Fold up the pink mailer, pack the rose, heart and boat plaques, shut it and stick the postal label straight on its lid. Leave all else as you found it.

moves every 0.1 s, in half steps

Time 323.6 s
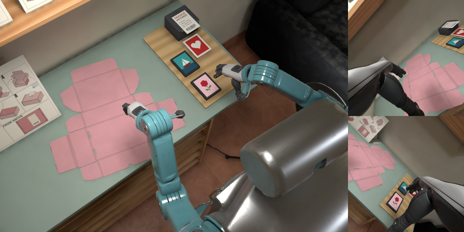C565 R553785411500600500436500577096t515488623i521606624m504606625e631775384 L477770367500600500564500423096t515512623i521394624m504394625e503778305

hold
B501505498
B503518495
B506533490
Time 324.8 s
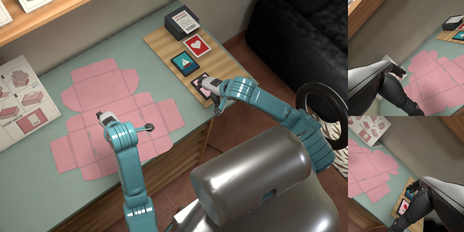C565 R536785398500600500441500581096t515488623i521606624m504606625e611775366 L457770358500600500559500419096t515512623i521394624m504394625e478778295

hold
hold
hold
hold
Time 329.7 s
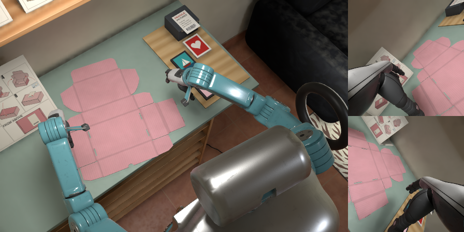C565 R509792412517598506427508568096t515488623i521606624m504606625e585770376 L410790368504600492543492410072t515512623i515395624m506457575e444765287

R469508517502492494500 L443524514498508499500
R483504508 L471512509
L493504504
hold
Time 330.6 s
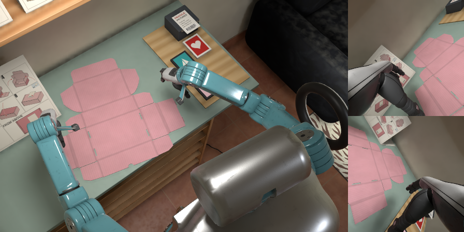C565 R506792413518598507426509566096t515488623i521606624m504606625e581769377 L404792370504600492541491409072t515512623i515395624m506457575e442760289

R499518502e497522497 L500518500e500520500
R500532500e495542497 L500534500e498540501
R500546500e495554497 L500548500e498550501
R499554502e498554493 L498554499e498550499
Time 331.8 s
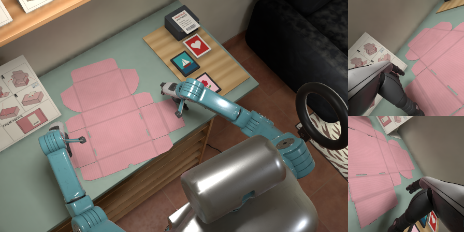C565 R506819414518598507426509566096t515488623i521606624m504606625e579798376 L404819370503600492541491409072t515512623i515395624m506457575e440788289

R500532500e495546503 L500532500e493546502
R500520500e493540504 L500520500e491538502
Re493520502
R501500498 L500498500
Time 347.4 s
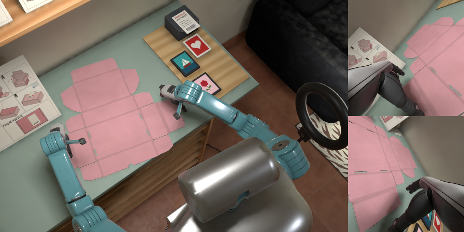C565 R505825415518598507426509566096t515488623i521606624m504606625e577805376 L402825371504600492541491409072t515512623i515395624m506457575e439794292

R468570541 L471570540
R480566522 L484568523
R490556499 L499558502
R492538481 L517538492
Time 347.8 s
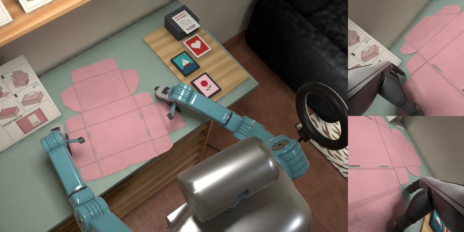C565 R500841421519598507426510566096t515488623i521606624m504606625e574806374 L398841377504600491541491409072t515512623i515395624m506457575e441792297

R492522475 L524520488
R502512478500496500500 L524508479500504500500
R515510483499490498500 L525506469498510499500
R530508487497484497500m502497501 L529504460497516497500
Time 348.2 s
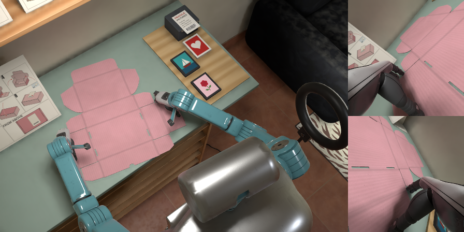C565 R500842417517598509424507564096t515488623i521607624m503610624e576808372 L404843373503600492538491408073t515512623i514392623m506457575e443798291

R539506492495480495500 L535502451497520497500i501502501
R541506492495478495500m502494502 L540502449496522499500i502503501
R541506492495478495500 L538502448494522498500i502504502
R541506492494478492500i501498501m501493502 L538502448495522497500
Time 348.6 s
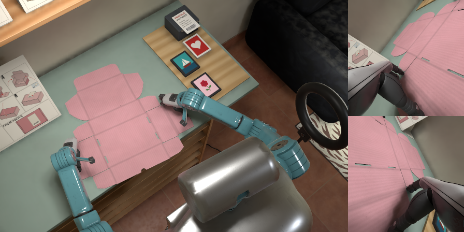C565 R507842416517598511415509551096t515488623i521607624m504610625e586808373 L411842363502599490524490403073t515512623i515393623m506457575e443804280

R539506494494478492500m501492502 L540502449495522497500i501504502
R539506494496478493500 L540502450494522498500
R539508492496478493500m501492501 L540502450494524498500i501504501
R539508492496478493500m501492501 L542502451492524498500
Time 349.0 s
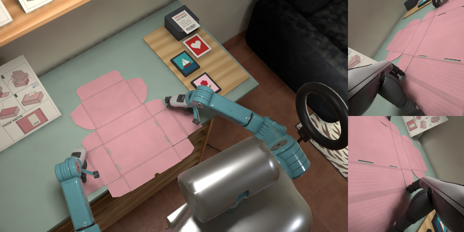C565 R515842415517598513408511537096t515488623i521605624m504608625e594806375 L420842352500599488508488401071t515512623i515396624m506457575e444808269

R537508491496480493500 L539502452492522498500
R531506494496482493500 L533504461494518498500i501498500
R524508494496488493500 L524504471494512498500
R515508498495494495500 L515506483497508497500i501497499
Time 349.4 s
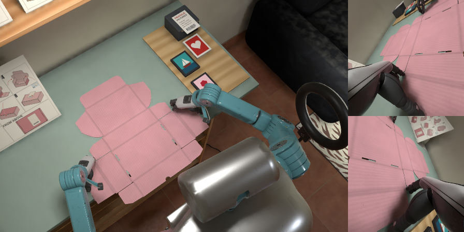C565 R520841414517597515404513525096t515488623i521605624m504605625e601804376 L427842344498599486495486401071t515512623i515395624m506457575e444809262

Ri500501500 L506506493497504497500i502499500
L502504499
R505508497m500496502
R504506499 L501502502t500498501i501503501
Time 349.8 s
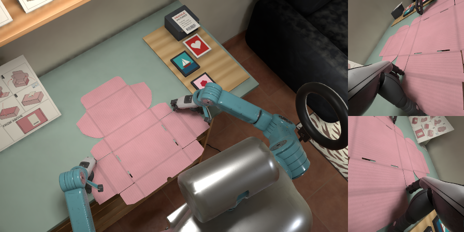C565 R521841414517598514404513524096t515488623i521605625m504605625e601804376 L427842343499599485494485401072t515512623i515394623m506457575e444809261

R501494502 L496490507t500496502i500505502m500500499
R494482500499498496500m500496501 L490476514502504499500t500489503i500512503m500500497
R475474479499492504500m500499500 L489466534520516495500t500477504i500523504
R457474451497488512500m500503499 L490466553538530489500t500477503i500522503m501500497
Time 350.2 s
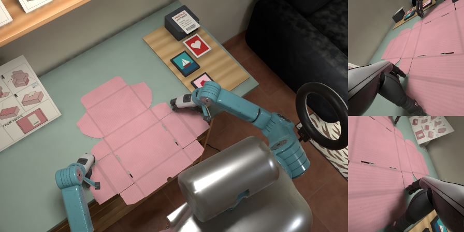C565 R519838412516598514403513521096t515488623i521605625m504602627e599803377 L426838347500600491488491401054t515501626i515407627m506457572e442807263

R446480430495484517500m500504499 L491472564554540485500t500505498i500495498m500500502
R441486418496480522500 L491480566560542483500t500509497i500490497
R438490413496478522500m500502499 L490490553554536483500t500506497
R438492413496480524500 L492498537543530486500t500499499i500502498
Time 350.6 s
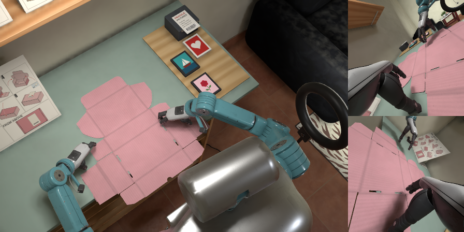C565 R506834395500599512400499507096t515488623i521605625m504606626e596807373 L424833362515595528462532413052t515499625i515407625m506457574e442806269

R440494414496480524500 L496512524530520489500t500497499i500505497
R444494415496480522500 L500522515521512491500t500496495i500507493
R447500418494482521500 L501528511514510493500t500492490i500505492
R450508423494484521500 L502526509512508493500t500494490i500506490
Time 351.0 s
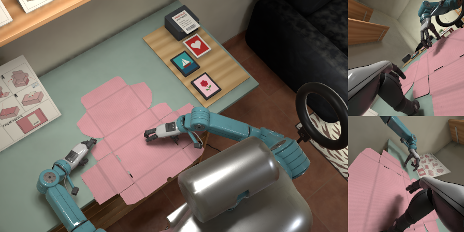C565 R494833379484598509401485495096t515488623i521605625m504606625e592812366 L424836366525587542456549425043t516494622i515414620m506457574e443806275

R455516428495486519500 L502524509512508493500t501491487i500504493
R463520437495490517500 L504522507512508495500t500495492i500504493
R480522459497494510500 L503512505507504498500t500495494i501504495
R494522484499498504500 Lt499500500i500501500
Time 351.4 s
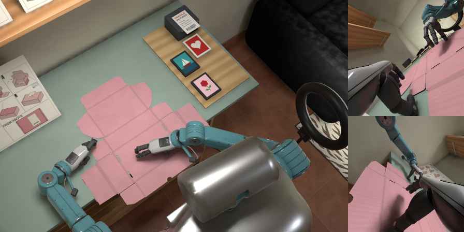C565 R484837363471596503405471487096t515488623i521605625m504606625e590816359 L425840368532582548454557432030t516484608i516421609m506457574e443804280

R501518496 Lt500494499i501506499m500500498
R502514499 Lt500498499i500501499m501500500
R502514501 Lt501494497i501505497m500500498
R502512501 L501500502t500502499i500499499m500500501
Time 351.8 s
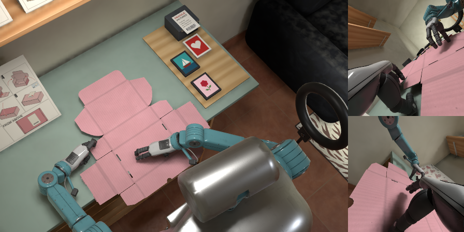C565 R484840362470595503405471486096t514488623i521605625m504606625e591816358 L425840368532582548454557432024t516480607i516425608m506457573e443804280

R502510501 L515500514
Rt502500500 L528500526
L535502532
L534502529
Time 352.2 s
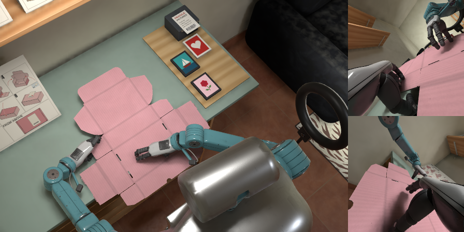C565 R484840362470595503405471486096t514488623i521605625m504606625e591817358 L429840372531582548454557432027t516482606i516424607m506457574e446805282

Rt503501500 L520500518
hold
hold
Rt504501501 L500502500i499499500
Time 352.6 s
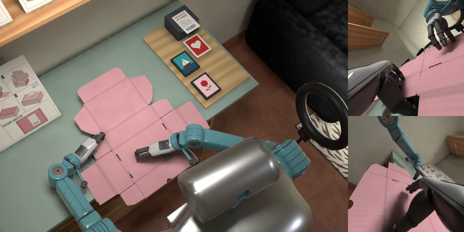C565 R484840362471596503405471486096t514487622i521605625m504606625e590817358 L433840375531582548454557432027t516482606i516424607m506457574e447806283

hold
hold
Rt504501500 Li500500501
R501504502498500499500t504501500
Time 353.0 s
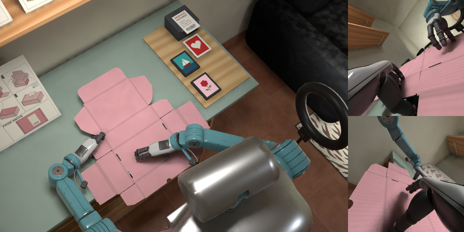C565 R484840362471596503405471486096t514488623i521605625m504606625e590817358 L433840375531582548454557432028t516482606i516423608m506457574e447806283

R498498506500498494500
R495494511500494492500t504501500
R495490517501492490500t503501500 Li500500499
R496492540503486482500
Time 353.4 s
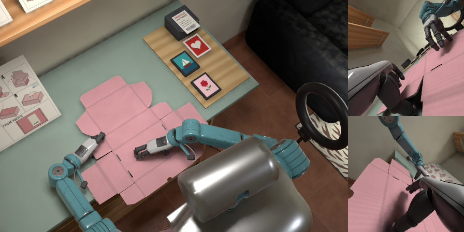C565 R484839365478598502404479481096t520489623i521605625m504606625e587815362 L433840375532582548454557432028t516483606i516424608m506457574e447806283

R493496573505476474500t499500500e449460567
R495502583505474472500t496499500
R495510567504480478500
R498524541504488486500 L501492502
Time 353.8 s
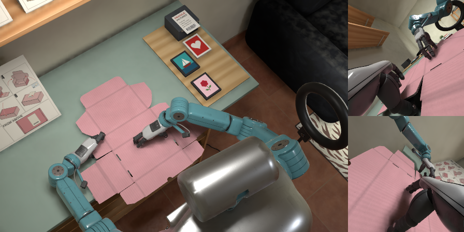C565 R483841381495600504406497465096t516488623i521605625m504606625e576806375 L433840375531582548454557432028t516483606i516423607m506457574e447806283

R497536518t499500500 L503480505
R501536504 L509470513498500501500
R504526501501500498500m499500501 L522466520493500504500
L534470529490500506500
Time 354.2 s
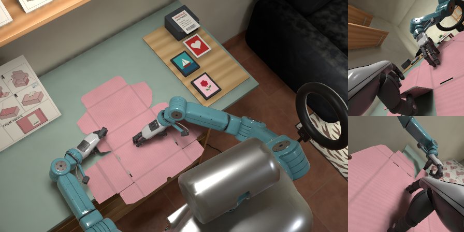C565 R483843382495600505407497464096t516486622i521605625m505606624e575806375 L435835377530584546454555430028t516483607i516423607m506457574e447806283

Rm499501501 L541476533488500507500
R506526502t499503501 L544488536488500507500
L546500539490500508500e502494517
Rt499504501m498502501 L546514537490500506500t500499500e498490516
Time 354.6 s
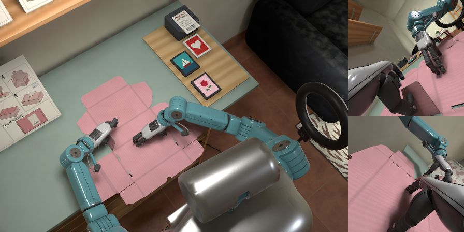C565 R483843382495600505407497464096t516486622i521605625m505605625e575806375 L446832385525589537450545426028t516483606i516423607m506457574e448805287

Rm498502502 L541528533490500506500e497490518
Rt498505501 L534532528490500506500t501499500e505492520
L524532521492500506500e510496517
Rm498502501 L513512512495500505500
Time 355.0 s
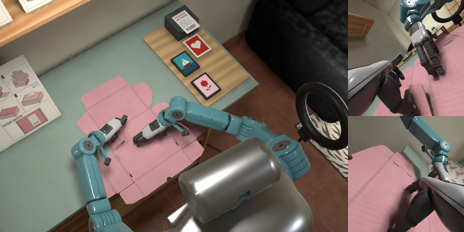C565 R483843382495600504407497463096t516487622i521605625m504606626e575806375 L453838390521593531448538423027t516482606i516423607m506457574e449803291

Rt498505501 L505488503495500503500
L499462496495500503500
Rt499506501 L497440487496498501500
L497436481498496501500t500501500
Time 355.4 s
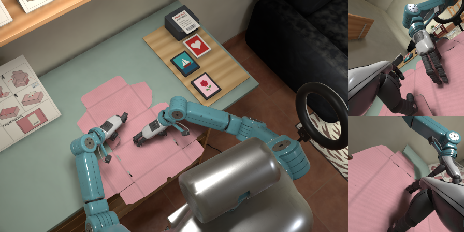C565 R483843382495600505407497463096t516488622i521605625m504607626e575806375 L453828388519594529449534421027t517482606i516423607m506457574e447802290

L497448481498494499500
Rm498501500 L497468487
Rt498505500 L497486495
L498498499500500500500
